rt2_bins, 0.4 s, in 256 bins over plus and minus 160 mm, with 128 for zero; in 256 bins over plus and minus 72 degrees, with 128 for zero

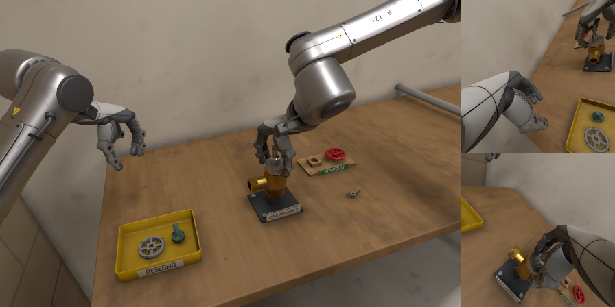R 534 43 127, 0 -1 -100, 97 23 0, 54, tips 13 15 134, 25 85 135, 7 86 135, -11 43 71. L 594 351 192, 0 0 -100, -78 63 0, 39, tips 14 -23 134, 25 -78 135, 7 -79 135, -11 -44 71. Base. Camera 57 262 510, 81 -20 -55, -29 -96 -7

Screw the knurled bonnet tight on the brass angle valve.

0 128 128 128 128 128 139 153 129 132 128 128 123 128 127 124 128 128 128 128 128 128 128 128 128 128 159 128 128 128 128 128 128 128 128 128 128 128 128 128 128 128
